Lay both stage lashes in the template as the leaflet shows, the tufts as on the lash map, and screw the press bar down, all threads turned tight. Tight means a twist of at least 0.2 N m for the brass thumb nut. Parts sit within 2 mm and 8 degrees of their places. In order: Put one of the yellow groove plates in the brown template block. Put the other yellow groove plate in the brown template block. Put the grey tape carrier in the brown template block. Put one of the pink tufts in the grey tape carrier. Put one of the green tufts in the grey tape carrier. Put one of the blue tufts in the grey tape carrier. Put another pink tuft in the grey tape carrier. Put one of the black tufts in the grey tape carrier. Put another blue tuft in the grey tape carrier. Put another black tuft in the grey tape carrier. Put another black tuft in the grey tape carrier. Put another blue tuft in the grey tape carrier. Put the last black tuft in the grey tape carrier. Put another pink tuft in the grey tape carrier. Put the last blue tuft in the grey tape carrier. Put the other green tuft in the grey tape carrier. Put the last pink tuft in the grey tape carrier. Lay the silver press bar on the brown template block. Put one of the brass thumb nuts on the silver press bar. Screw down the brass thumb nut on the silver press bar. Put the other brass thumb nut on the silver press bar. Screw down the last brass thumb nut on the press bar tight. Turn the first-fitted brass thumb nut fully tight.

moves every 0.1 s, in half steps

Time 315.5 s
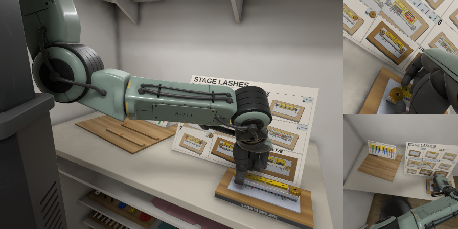C519 R549588376501600502556498583017t518530629i523581631m508552590r487549579e452516350

R468500535t505501500
R481502542t506502499
R478500495
R467502442t501502499
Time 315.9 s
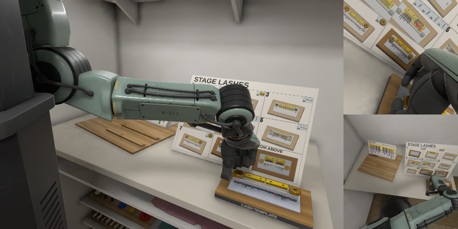C519 R543588377501600501556498583016t524532629i523581631m508552590r487549579e446518351

R487500451t499500500
R516498486t498500500
R535498493
R540498482
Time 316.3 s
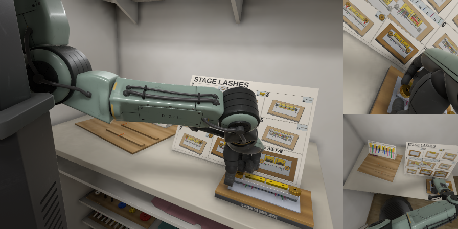C519 R546588373502600502556498583017t523532629i523584631m508552590r487549579e447517350

R530500468
R510500458i500496499
R498498472i500496499
hold
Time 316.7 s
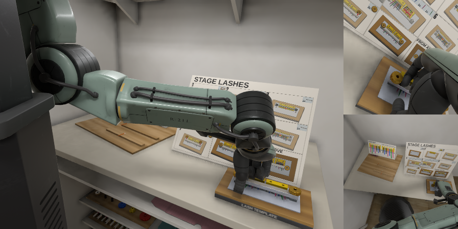C519 R548588367501600502557497582016t522532629i523581630m508552590r487549579e451516348

hold
Ri500500499
R500498500
R498484499500496500500i500501500
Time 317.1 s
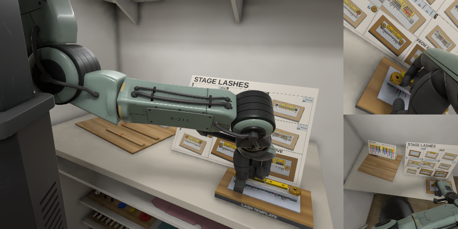C519 R548587367501600502556498583015t522532629i523581630m508552590r487549579e451517348

R497470501500490500500
R498470504500474500500
R501476507500458500500
R503482508500450500500
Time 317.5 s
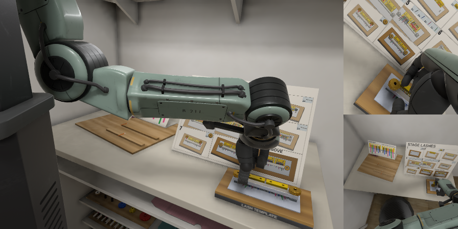C519 R548581368501600502535498594015t522532629i523581630m508552590r487549579e455515347

R500486509499448502500
R499488511499450502500
R498488513502450501500
R498492517502448501500
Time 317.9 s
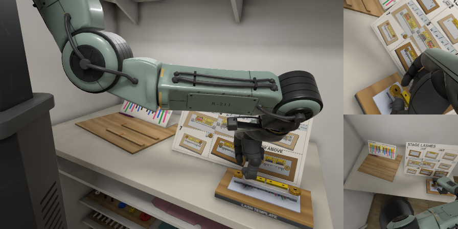C519 R548579371501600502496498600015t522532629i523581630m508552590r487549579e467511347

R498494517499448502500
R500494518499454502500
R499492520499460502500
R496494512499476502500
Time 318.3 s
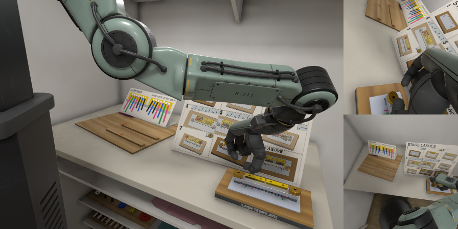C519 R547577375499600502464498593015t522532629i523581630m508552590r487549579e479505349

hold
hold
hold
Ri500501501
